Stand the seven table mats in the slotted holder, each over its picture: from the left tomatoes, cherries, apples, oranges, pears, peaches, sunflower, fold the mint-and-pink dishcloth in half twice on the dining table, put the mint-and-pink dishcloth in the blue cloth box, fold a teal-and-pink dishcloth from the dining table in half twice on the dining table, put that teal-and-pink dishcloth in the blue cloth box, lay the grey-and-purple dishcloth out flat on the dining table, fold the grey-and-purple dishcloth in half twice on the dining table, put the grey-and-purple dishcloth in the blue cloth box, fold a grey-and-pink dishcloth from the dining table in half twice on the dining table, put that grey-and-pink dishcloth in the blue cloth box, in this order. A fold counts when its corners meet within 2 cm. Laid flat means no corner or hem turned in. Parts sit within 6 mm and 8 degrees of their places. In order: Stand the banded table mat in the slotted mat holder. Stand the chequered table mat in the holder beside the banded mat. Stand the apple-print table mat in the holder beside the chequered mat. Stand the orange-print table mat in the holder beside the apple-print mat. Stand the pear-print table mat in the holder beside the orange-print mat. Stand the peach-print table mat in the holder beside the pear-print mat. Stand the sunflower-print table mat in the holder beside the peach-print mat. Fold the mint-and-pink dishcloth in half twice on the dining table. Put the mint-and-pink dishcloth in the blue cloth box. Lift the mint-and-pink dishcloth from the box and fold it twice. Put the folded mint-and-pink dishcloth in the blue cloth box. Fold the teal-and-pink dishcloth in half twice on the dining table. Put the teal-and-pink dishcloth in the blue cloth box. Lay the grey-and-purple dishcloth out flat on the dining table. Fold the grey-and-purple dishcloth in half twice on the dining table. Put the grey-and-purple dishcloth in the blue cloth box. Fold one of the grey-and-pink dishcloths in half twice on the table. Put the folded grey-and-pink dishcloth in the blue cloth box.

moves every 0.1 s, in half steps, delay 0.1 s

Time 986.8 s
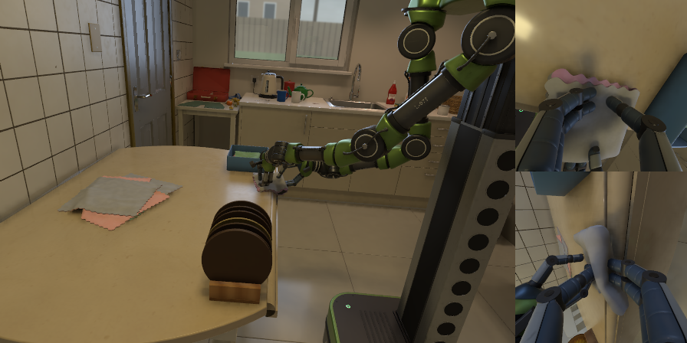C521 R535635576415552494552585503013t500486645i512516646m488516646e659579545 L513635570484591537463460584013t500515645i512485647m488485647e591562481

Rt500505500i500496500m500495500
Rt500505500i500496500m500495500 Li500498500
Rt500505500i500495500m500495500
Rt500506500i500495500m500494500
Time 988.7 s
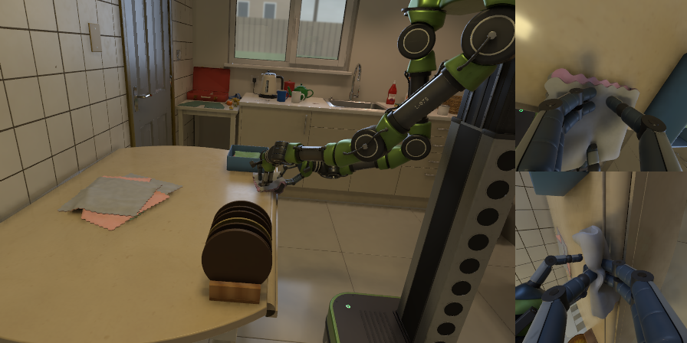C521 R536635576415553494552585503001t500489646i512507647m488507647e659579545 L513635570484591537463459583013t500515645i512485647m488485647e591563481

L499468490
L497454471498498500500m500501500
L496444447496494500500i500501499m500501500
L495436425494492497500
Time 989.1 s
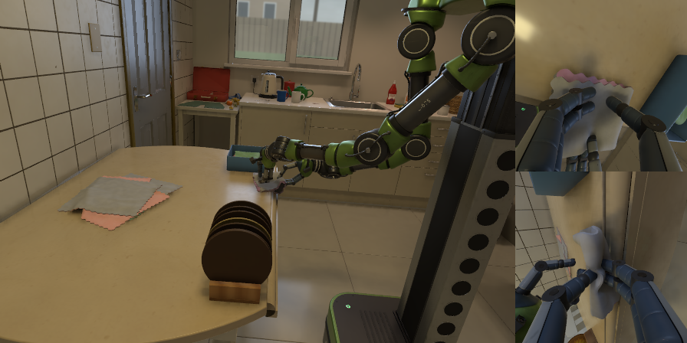C521 R535635576415553494552585503001t500489646i512507647m488507647e659579545 L512627564483592535461461583013t500516645i512485647m488485647e594566477

L493434410494490497500
L492434404495488495500
L492436402495488495500
R500494500500500498500 L494438401493488495500
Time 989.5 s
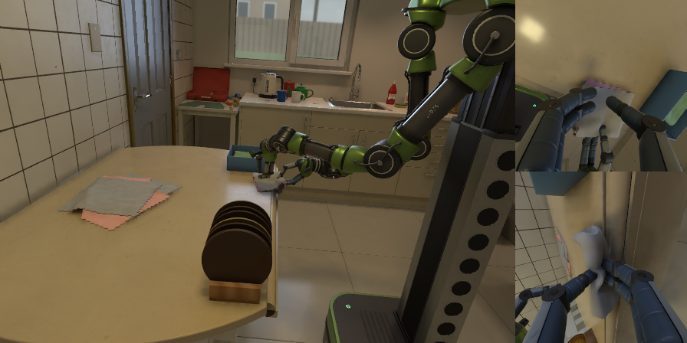C521 R536635576415553494552585503001t500489646i512507647m488507647e659579545 L511617550483593532456464582013t500516645i512485646m488485647e599571468

R498488500501500494500 L496442397492490497500
R494480497501500490500 L499446395492492497500
R490470497502500486500 L501450393493492495500
R488464497502500484500 L503452396493492495500
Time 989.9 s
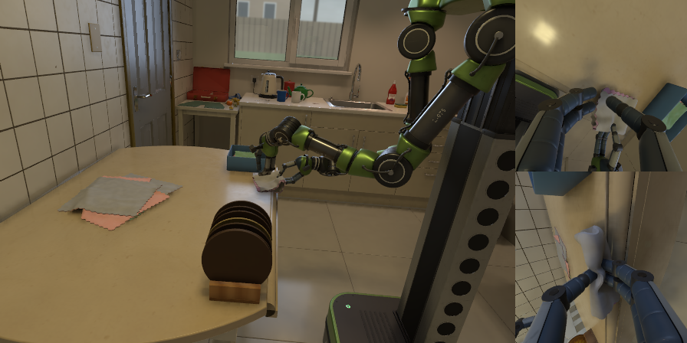C521 R534632576419558494558582504000t500489646i512507647m488507647e661579545 L510607530483595527450469580013t500516645i512485646m488485647e603574461

R486460498502500482500 L504456404493494495500
R482460498503500478500 L501464424494496497500
R478458497503500476500 L500476448496496498500
R472456497503500474500 L501486472
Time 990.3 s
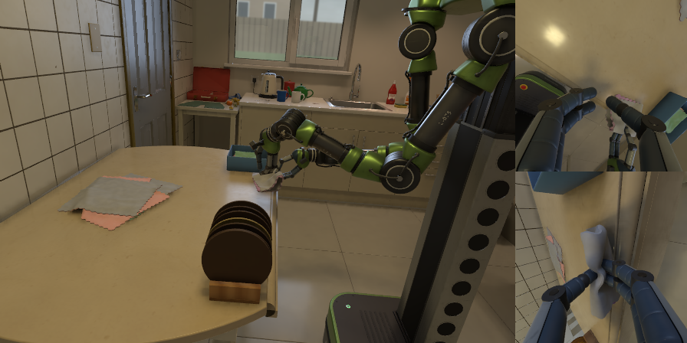C521 R531625575427568495568573505000t500489646i512507647m488507647e661579546 L510601518484596524447472580013t500516645i512485646m488485647e605576457

R470456496503500472500
R466456498502500470500
R466460498502500468500
R464462500502502468500
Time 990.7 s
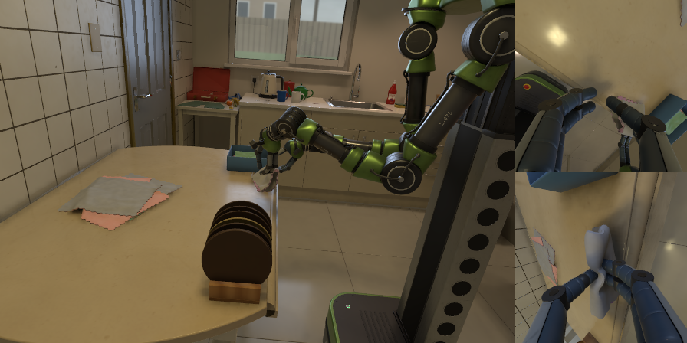C521 R525619575440580495580560506000t500490646i512507647m488507647e655580550 L510601517485596523446472580013t500516645i512485646m488485647e605576457

R462464499502502466500
R462466497502502466500
R460466497504502466500
R462466497504500468500
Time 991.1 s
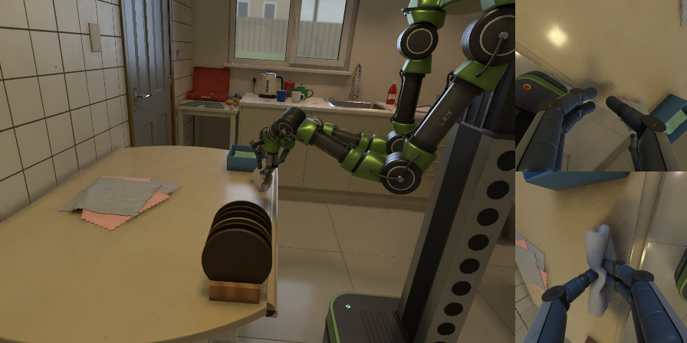C521 R520614575455589497589545506000t500490645i512507648m488508648e643581554 L510601517485596523446472580013t500516645i512485646m488485647e605576457

R466464498504500470500
R472462499501500472500
R476460499501500474500
R480458498501500476500
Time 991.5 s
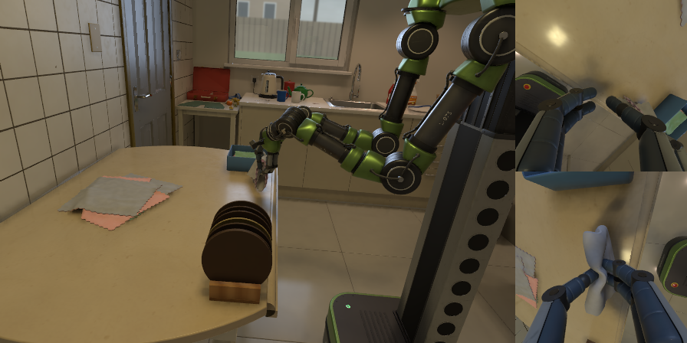C521 R514607575472596498596528507000t500490645i512507648m488508648e629580557 L510601517485596523446472580013t500516645i512485646m488485647e605576457

R482460496503500478500
R486468496502500482500
R492478499501500488500
R496486500
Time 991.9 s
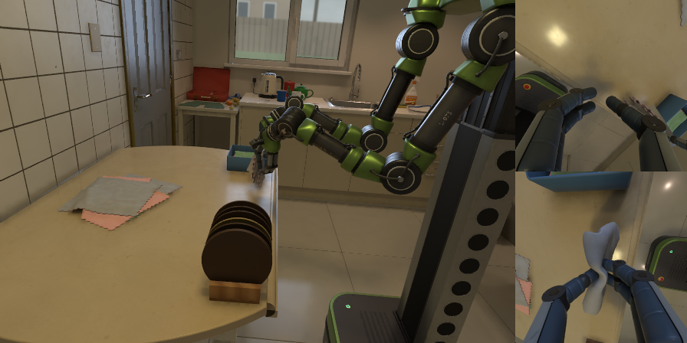C521 R512603575481598499598519507000t500490645i512507648m488508648e620578559 L510601517485596523446472580013t500516645i512485646m488485647e605576457

Rt500525486
hold
R502498498
hold
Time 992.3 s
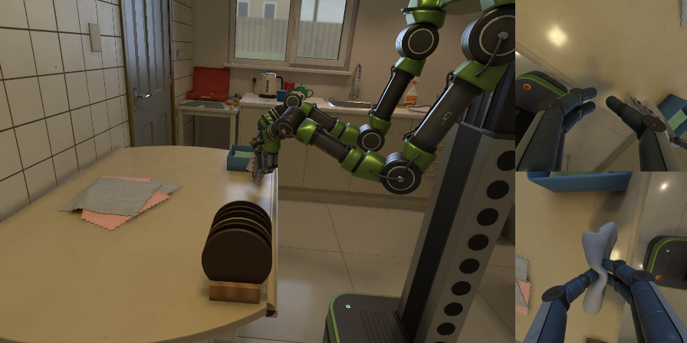C521 R511602575482598499598518507000t500490645i512507648m488508648e619578559 L510601517485596523446472580013t500516645i512485646m488485647e605576457

hold
hold
hold
hold
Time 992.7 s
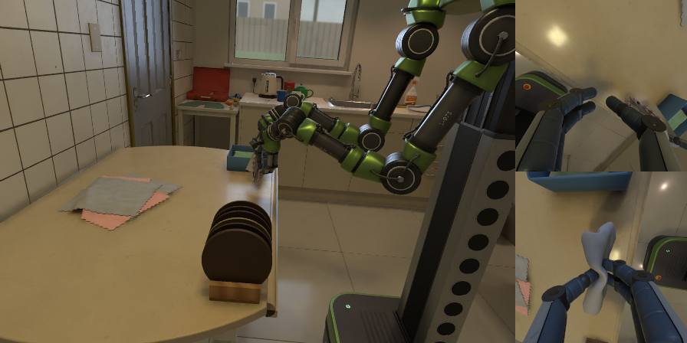C521 R511602575482598499598518507000t500490645i512507648m488508648e619578559 L510601517485596523446472580013t500516645i512485646m488485647e605576457

hold
hold
B506500500
B518500500
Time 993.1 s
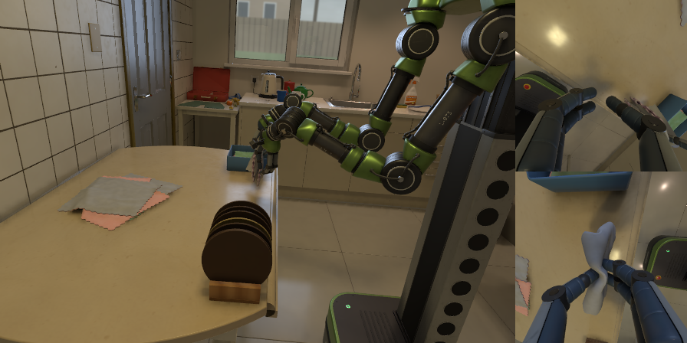C521 R511602575482598499598518507000t500490645i512507648m488508648e618578559 L510601517484596523446472580013t500516645i512485646m488485647e604576457

B531500500
R492504499500500498500 B539500500
B540500500
B534500500
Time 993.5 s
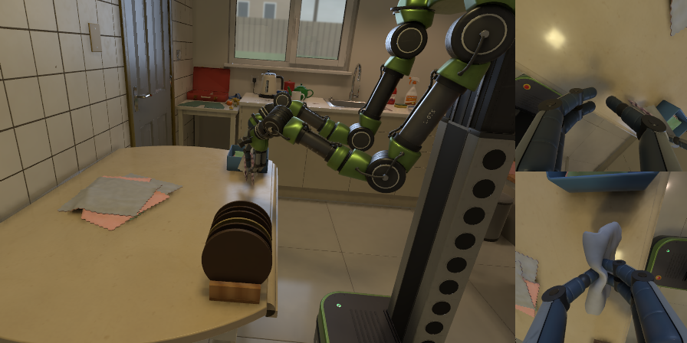C521 R496603576483598499598517507000t500490645i512507648m488508648e603578560 L495601518485596523446472580013t500516645i512485646m488485647e590576458

B521500500
hold
hold
hold
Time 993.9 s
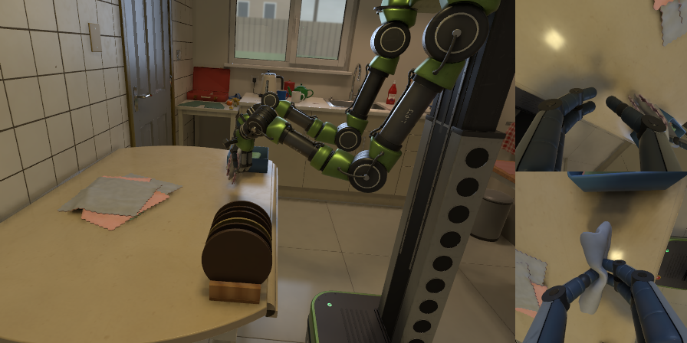C521 R492602576482598499598518507000t500490645i512507648m488508648e599578561 L491600518484596523446472580013t500516645i512485646m488485647e585576458

hold
L490506499
hold
hold
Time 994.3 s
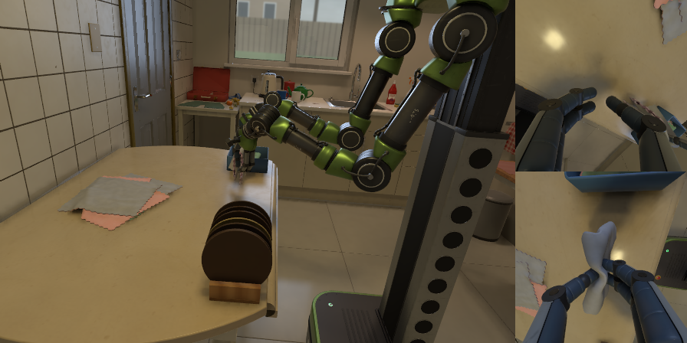C521 R491602576483599499598517507000t500490645i512507648m488508648e598578561 L490601518485596523446472580013t500516645i512485646m488485647e584576458

R506496499
hold
hold
hold
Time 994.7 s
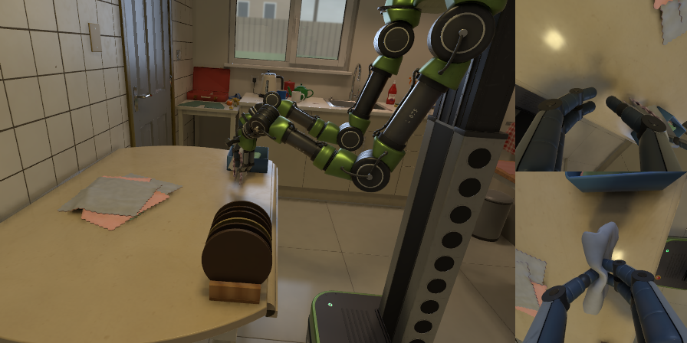C521 R491602576483598499598518507000t500490645i512507648m488508648e598578561 L490601518485596523446472580013t500516645i512485646m488485647e585576458

hold
hold
R502492500 L505498491
R504484502 L511496479500498500500
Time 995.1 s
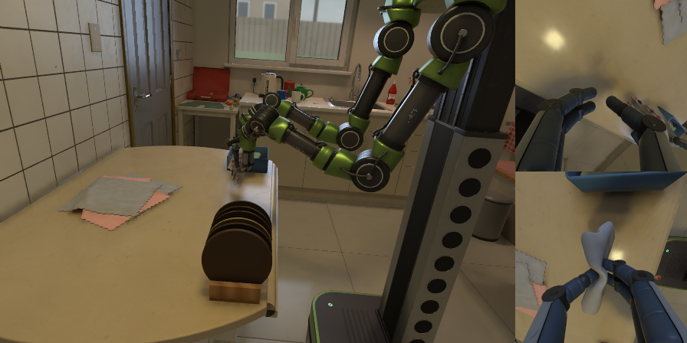C521 R491602576483598499598517507000t500490645i512507648m488508648e598578561 L490601518485596523446472580013t500516645i512485646m488485647e585576458

R503472506500502498500 L517494460498494500500
R501460510 L521492444498492500500
R500444516500504496500 L525490430498490498500
R497432522 L527490425498490498500
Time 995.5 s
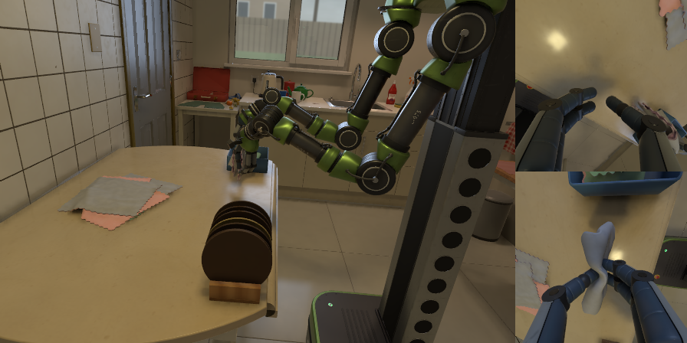C521 R491596578484599499598516506000t500491645i512507648m488508648e595577562 L493600510484596522443473578013t500516645i512485646m488485647e589577455

R498428530500504496500 L528490423498490498500
R499432540500504496500 L530490423496490498500
R501444557500506496500 L527490425496490498500
R501460573500508496500 L527492429496490498500
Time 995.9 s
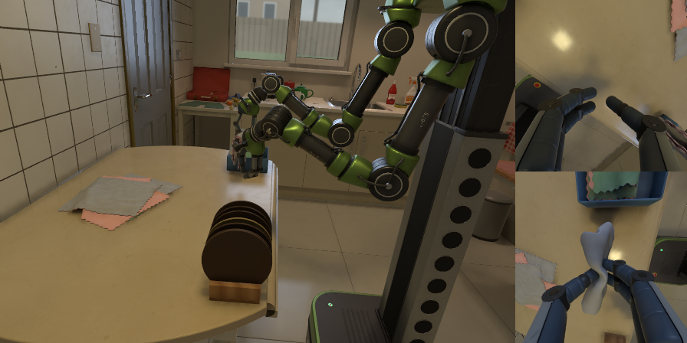C521 R491585584486599500599514503000t500491645i512507648m488508648e589575565 L497598497484597520438475574013t500516645i512485646m488485647e595579451

R502478583500508496500 L521494444
R502490587500508496500 L517494462498496500500
R501494589500508496500 L509496479
R503498589500508496500 L505498491500498500500
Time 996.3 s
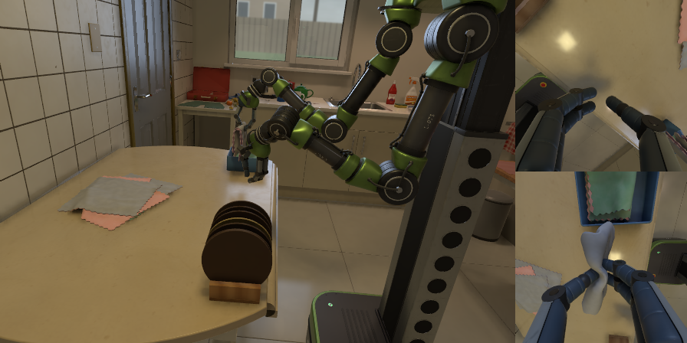C521 R491582601488599500599512498000t500491645i512507648m488508648e584572571 L500598489484597518436476573013t500516645i512485646m488485647e599580449

R503498589500508498500
R504500585500508498500
R503500573
R505500561500506498500
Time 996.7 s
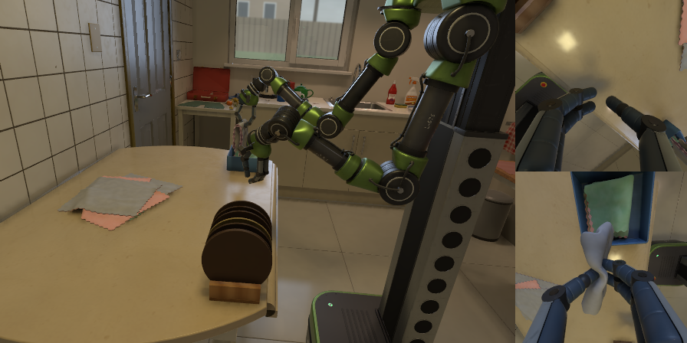C521 R491583614490599500599510494000t500491645i512507648m488508648e581570577 L500598489484597518435476572013t500516645i512485646m488485647e599580449

R504500551
R504502549502504498500
R504504547502504498500
R504504549
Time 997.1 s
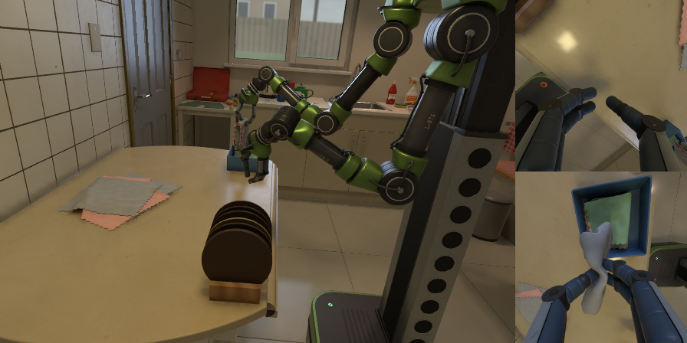C521 R491583623491600501599509492000t500491645i512507648m488508648e580568581 L500598489484597518435476572013t500516645i512485646m488485647e599580449

R504506547500504500500
R505510545
R504514535500502500500
R503516523500502500500
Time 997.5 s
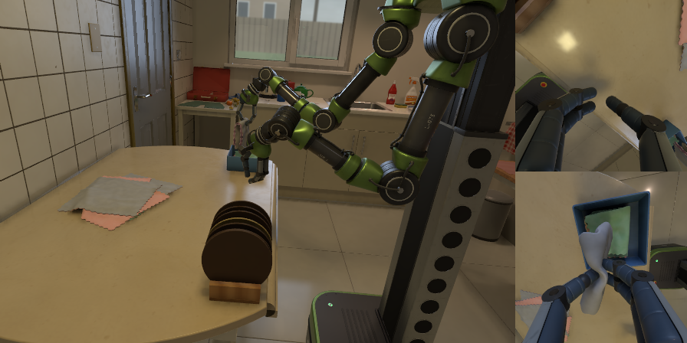C521 R492585631491600501599509490000t500491645i512507648m488508648e579567584 L500598489484597518435476572013t500516645i512485646m488485647e599580449

R503518510
R503518504
R502518500
R502516500
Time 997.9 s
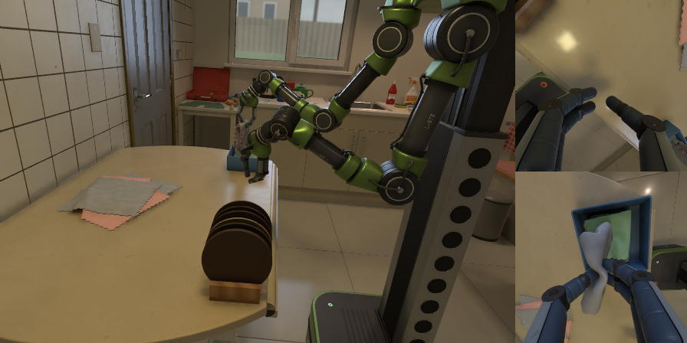C521 R492589633491600501599509489000t500491645i512507648m488508648e580567584 L500598489484597518435476572013t500516645i512485646m488485647e599580449

R502510498
R502506498
hold
hold
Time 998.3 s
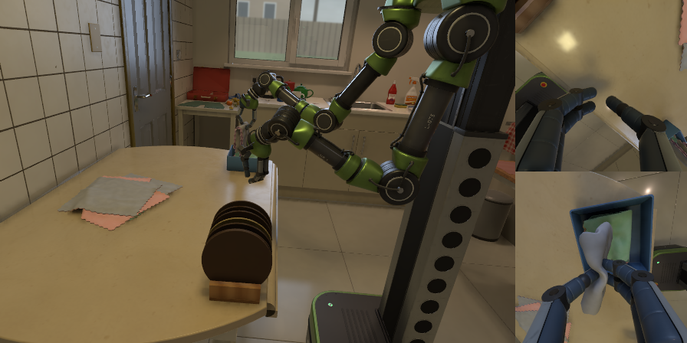C521 R492591633491600501599509489000t500491645i512507648m488508648e581567584 L500598489484597518435476572013t500516645i512485646m488485647e599580449

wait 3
R500498498
R498500498500498502500
R496504500500498504500
R494506499501496506500
R494510499501496506500
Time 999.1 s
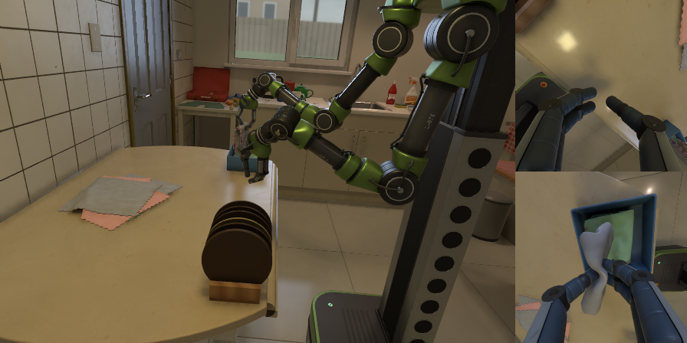C521 R491592633489599501599511491000t500491645i512507648m488508648e581567584 L500598489484597518435476572013t500516645i512485646m488485647e599580449

R492510499501494506500
R494512499501494506500
R494512499501496508500
R496514498499496508500
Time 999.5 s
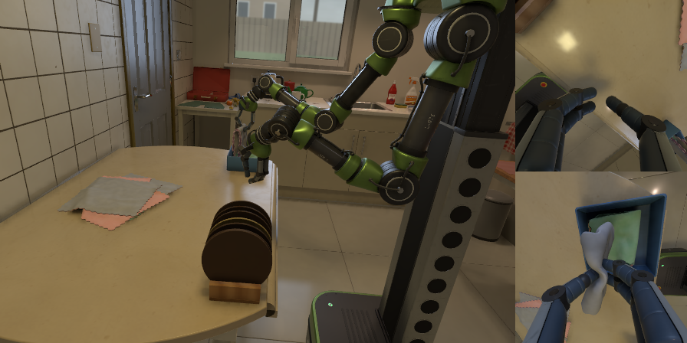C521 R489594633486599501599514494000t500491645i512507648m488508648e582568584 L500598489484597518435476572013t500516645i512485646m488485647e599580449

R500514498499496506500
R502514498501496506500
R504514498
R506514499501500506500
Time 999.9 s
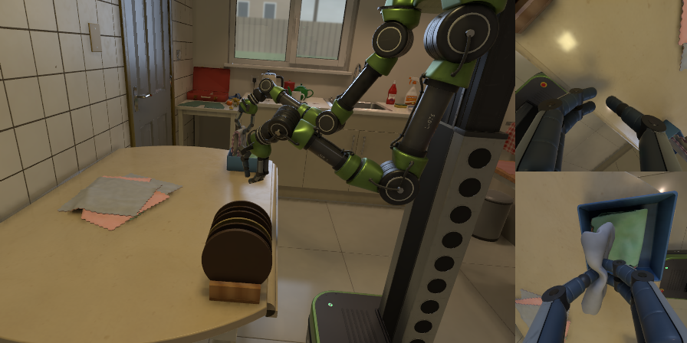C521 R489597633482598501598518496000t500491645i512507648m488508648e584569583 L500598489484597518435476572013t500516645i512485646m488485647e599580449

R506512497499500506500
R508512497
R508510499500498504500
R510510499502500504500
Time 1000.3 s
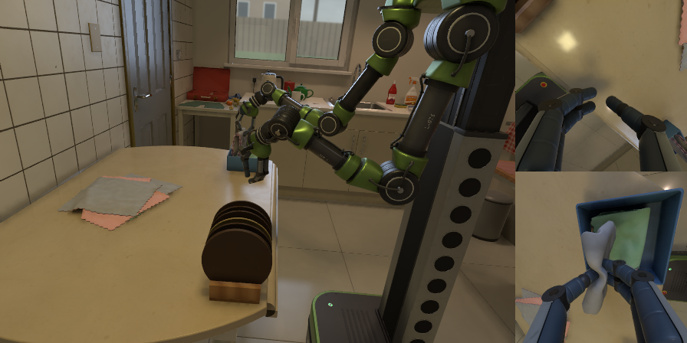C521 R490599633480598501598520496000t500490645i512507648m488508648e586570582 L500598489484597518435476572013t500516645i512485646m488485647e599580449

R510510497501500506500
R511510495
R510508497500500504500
R508506499500500504500
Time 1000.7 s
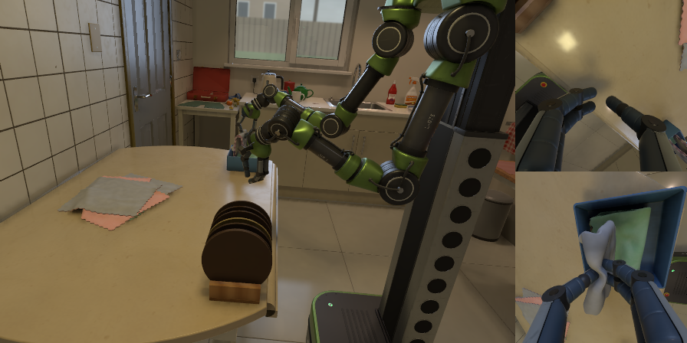C521 R491601633477597501597523496000t500490645i512507648m488508648e588572581 L500598489484597518435476572013t500516645i512485646m488485647e599580449

R506504499
hold
hold
hold
R504498498
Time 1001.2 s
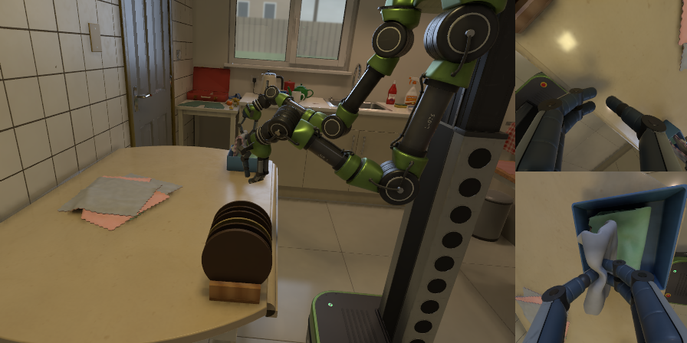C521 R492602633476597501597524496000t500490645i512507648m488508648e589572580 L500598489484597518435476572013t500516645i512485646m488485647e599580449

R506500499
R508502497
R510504497
R510504497
R512506497
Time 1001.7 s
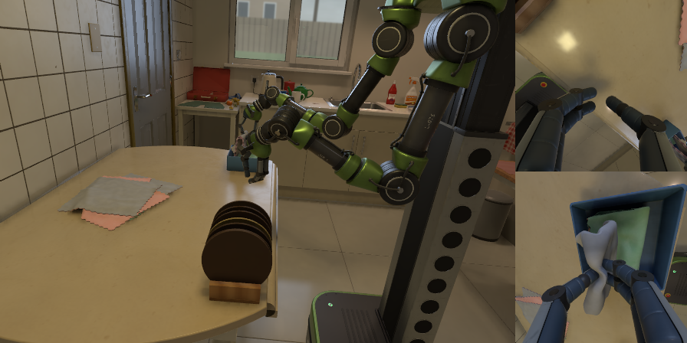C521 R493603633476597501597524496000t500490645i512507648m488508648e590573580 L500598489484597518435476572013t500516645i512485646m488485647e599580449

R512506497
R512508497
R510508497
R510508497
